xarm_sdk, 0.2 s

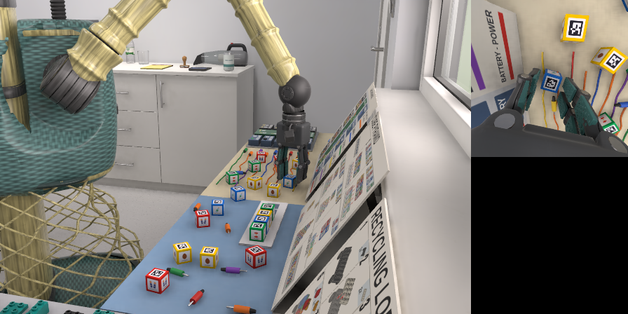R 639 -448 736, 0 -1 -100, -65 76 0, 44. Base. Camera 111 -1584 1168, 29 91 -29, 95 -30 0
arm.set_servo_cartesian([639.2, -447.6, 736.4, -179.7, -0.1, -139.5])
arm.set_gripper_position(337)
base.move(0.0, 0.0, 0.0)

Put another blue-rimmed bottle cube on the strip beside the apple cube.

arm.set_servo_cartesian([639.2, -448.1, 732.7, -179.6, -0.1, -139.5])
